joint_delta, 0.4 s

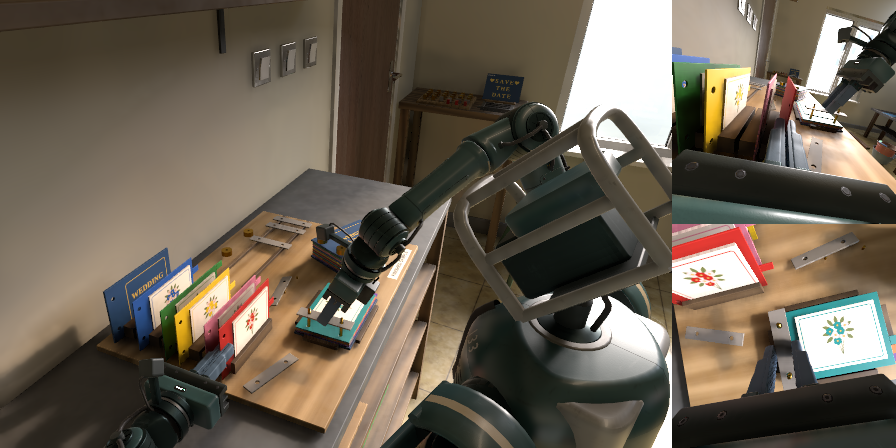R joints 147 4 -119 109 -62 49 69, 396 55 70, 40 15 -90, 36 -93 1, 21. L joints 111 84 -126 108 15 48 -113, 448 243 67, 35 -93 3, -93 -35 -1, 1. Torso joints 218. Base. Camera -79 580 625, 59 -66 -47, -73 -68 4

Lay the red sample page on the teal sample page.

R490480475521466459538479 L500500500500500500500499 B500500500
